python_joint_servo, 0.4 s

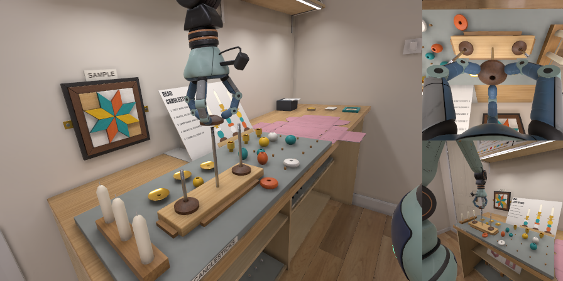R joints -14 13 113 -2 47 -45, 405 99 1009, -1 0 -100, 50 87 -1, 46, tips 0 -32 133, 27 15 133, -27 15 133. Torso joints 287. Base. Camera 87 421 1109, 68 -67 -31, -72 -69 -9
arm.servo_j([-0.237, 0.231, 1.980, -0.040, 0.819, -0.783])
arm.gripper.move(0.046)
arm.move_thumb(0.000, -0.032, 0.133)
arm.move_index(0.027, 0.015, 0.133)
arm.move_middle(-0.027, 0.015, 0.133)
torso.move(0.287)
base.move(0.000, 0.000, 0.000)

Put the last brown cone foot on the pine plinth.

arm.servo_j([-0.235, 0.290, 2.008, -0.044, 0.732, -0.780])
arm.gripper.move(0.031)
arm.move_thumb(0.000, -0.028, 0.132)
arm.move_index(0.023, 0.014, 0.131)
arm.move_middle(-0.023, 0.013, 0.131)
